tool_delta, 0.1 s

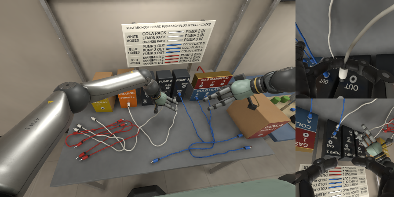R 327 410 401, -44 75 49, -74 1 -67, 25, tips 0 -22 129, 23 103 129, 0 21 130, -23 103 129. L 103 613 487, 38 90 22, -89 29 35, 1, tips 0 10 128, 23 -81 144, 0 -8 130, -23 -84 143. Base. Camera 741, 0 75 67, 100 0 0

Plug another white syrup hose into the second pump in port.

R500500500500500500501t500500500i500501500m500499500r500500500 L500501507502499481499t500491495i500502501m500516490r500501500 B500500500
